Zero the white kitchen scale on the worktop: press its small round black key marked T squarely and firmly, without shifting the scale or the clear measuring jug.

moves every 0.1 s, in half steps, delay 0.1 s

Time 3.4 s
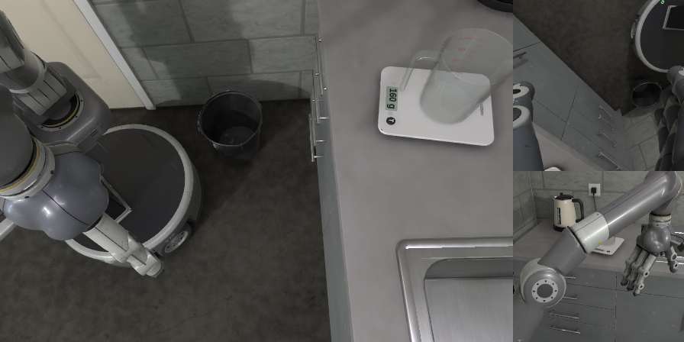C567 R442615281500600500429500570152t500408676i530590678m500590678r470590678e388594347

hold
Rt500509504i500495502m500495502r500495502
Rt500540512i500476509m500476509r500476509
Rt500581510i500449513m500449513r500449513
Rt500613491i500435509m500435509r500435509
Rt500606474i500441503m500441503r500441503
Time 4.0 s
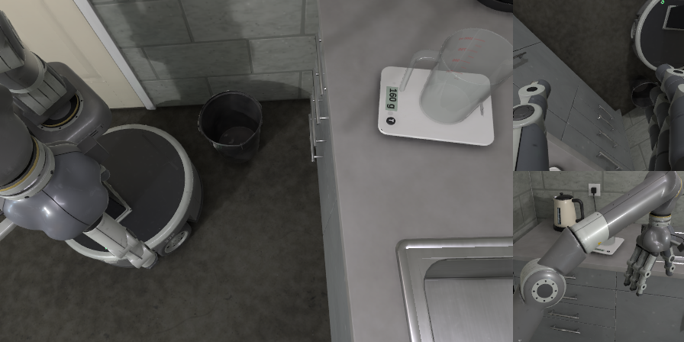C567 R442615281500600500429500570109t500438687i530570686m500570686r470570686e388594347

Rt500572472i500463498m500463498r500463498
Ri500489499m500489499r500489499
Rt500518489i500497498m500488499r500497498
Rt500512491i500490489m500472488r500490489
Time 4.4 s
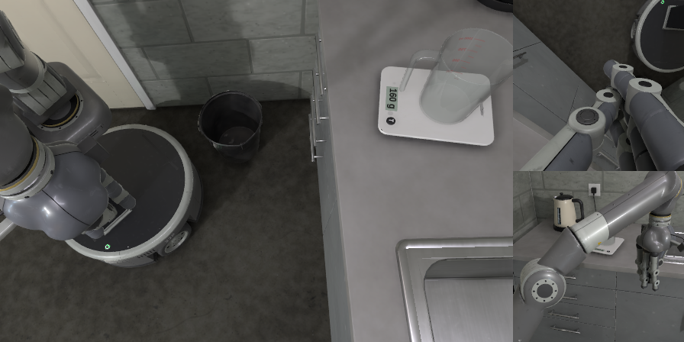C567 R442615281500600500429500570000t500520676i530514689m500535692r470514689e388594347

Rt500492499i500493469m500472467r500493469
Rt500483499i500497451m500477448r500497451
Rt500478500i500510456m500482450r500510456
Rt500477504m500479457
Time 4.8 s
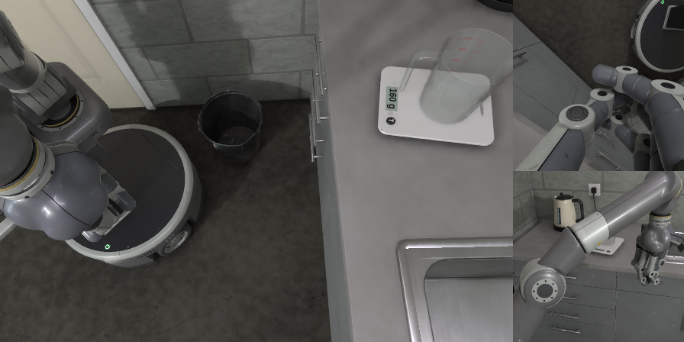C567 R442615281500600500429500570000t500522670i530502660m500536677r470502660e388594347

Rt500489501m500490476
Rt500493501i500504497r500504497
Rt500497501m500501498
R512502508499498496500m500499499
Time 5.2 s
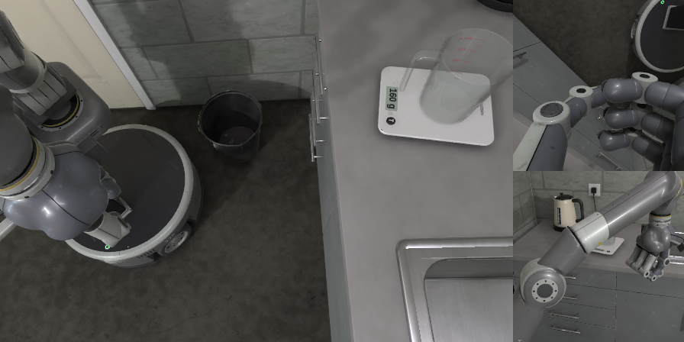C567 R442615281500600500429500570000t500500674i530513633m500516635r470513633e388594347

R534506521497496493500t500500501m500499499
R558510537495494487500m500499499
R578516549491492482500m500499499
R587516556489490478500
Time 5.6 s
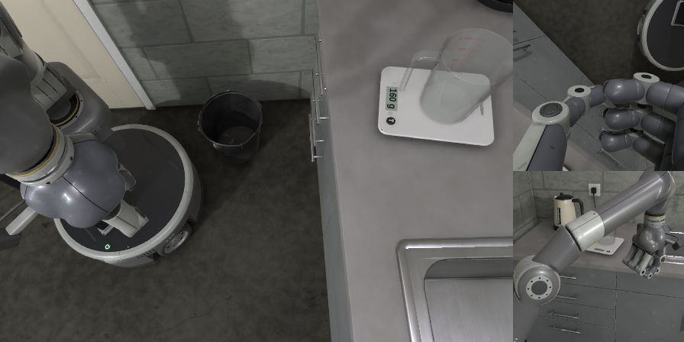C567 R449616285505600498427505568000t500499675i530514633m500516633r470514633e387592352

R590514559491490478500
R589516555491490478500t500501501m500499499
R589518555491490478500
R589518557491490478500
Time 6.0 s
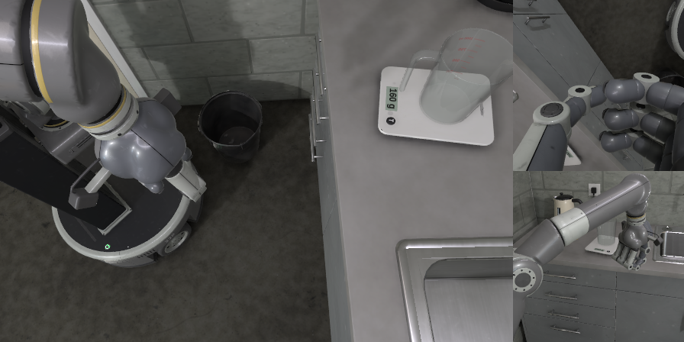C567 R469620297520598492424521562000t500499675i530514633m500515633r470514633e385587363

R591520556491492478500
R589520557490492480500e494492522
R589520555490492480500
R591522554492492480500
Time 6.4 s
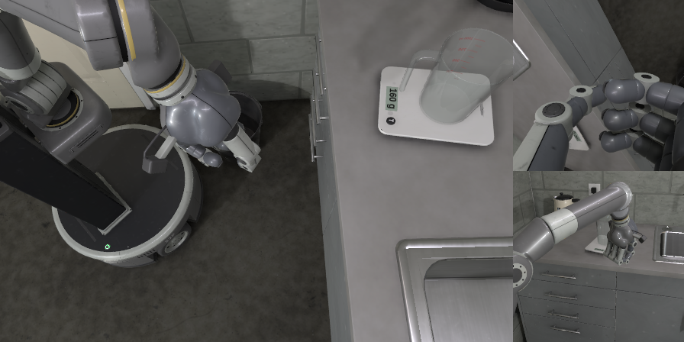C567 R489625309535593488424536555000t500500676i530514633m500515632r470514633e385586369

R589522557493490481500
R589522555493490481500
R589524555493492483500
R589526555493494483500
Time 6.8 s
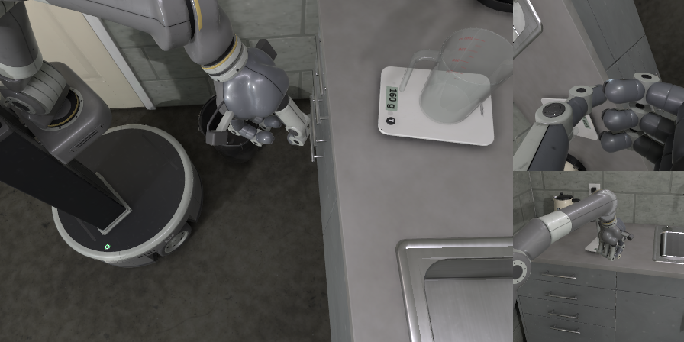C567 R510629321548587486426548548000t500500676i530514633m500515632r470514633e389587372

R591526554493494483500
R590526552494492485500
R590526552493494488500
R582526549496494489500
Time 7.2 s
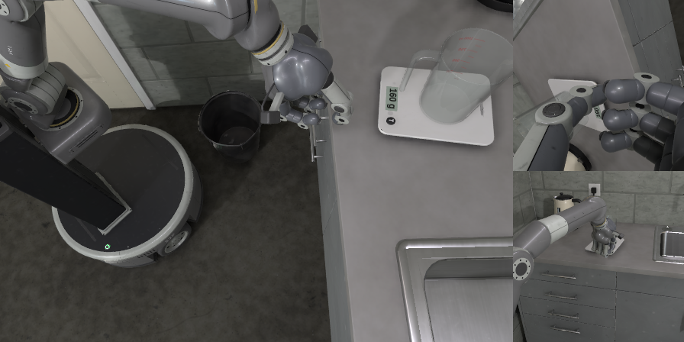C567 R530635333557581485430558542000t500500676i530514633m500515632r470514633e398591375

R572522545496496489500e545532525
R556516532496498491500e539528528
R543512526e532524520
R524508512e519516510
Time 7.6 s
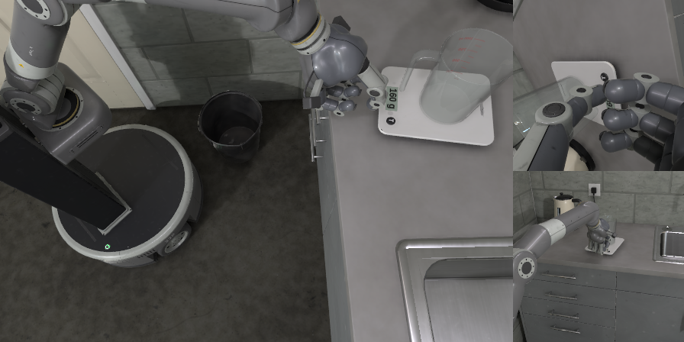C567 R546640342562576484432563538000t500500676i530514633m500515632r470514633e408599380

R510504504
hold
hold
R502504499
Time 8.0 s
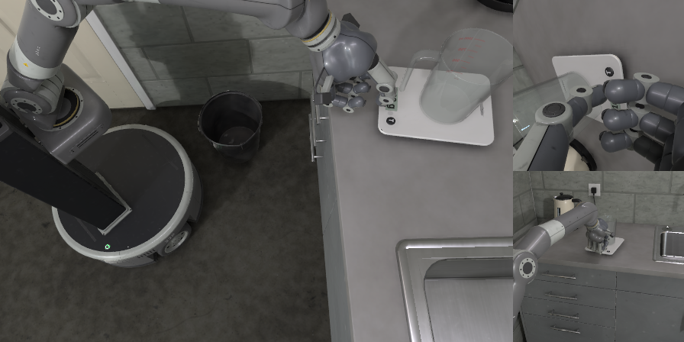C567 R549641344563576484433564538000t500500676i530514633m500515632r470514633e411601381

R521518498
R539536495
R537550496
R522550496
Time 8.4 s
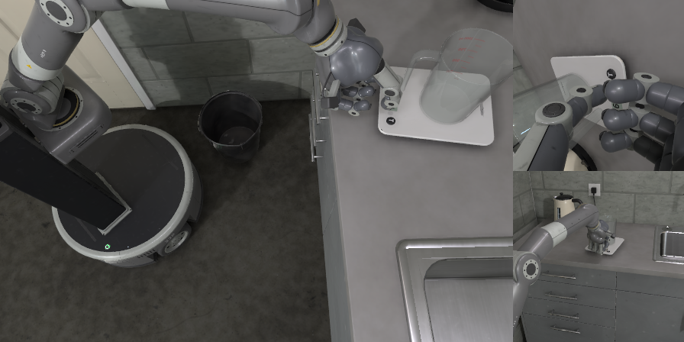C567 R553645343563576484433564538000t500500676i530514633m500515632r470514633e415605380

R508536499e506504510
R503526501e501498513
R499518503e499498507
R497516499
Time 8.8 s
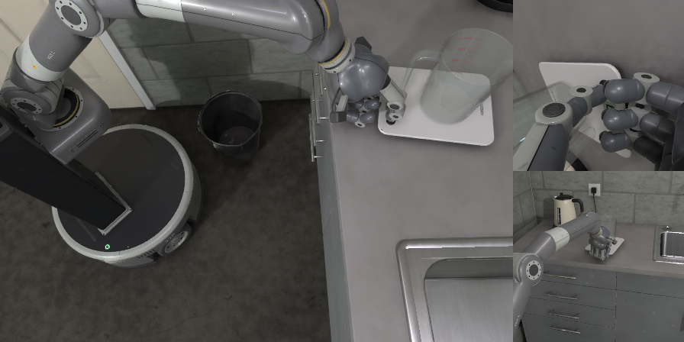C567 R556654343563576484433564538000t500500676i530514633m500515632r470514633e418608381

R500514500
Rt500502499
hold
hold
R499492498t500503499
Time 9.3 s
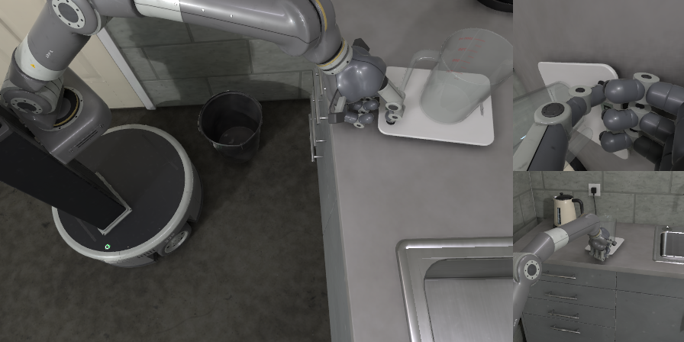C567 R556654343564575484434565537000t500498677i530514633m500515632r470514633e417607382

R497468497
R484436491t500503499
R470414488t500501500
R457412485t500499500
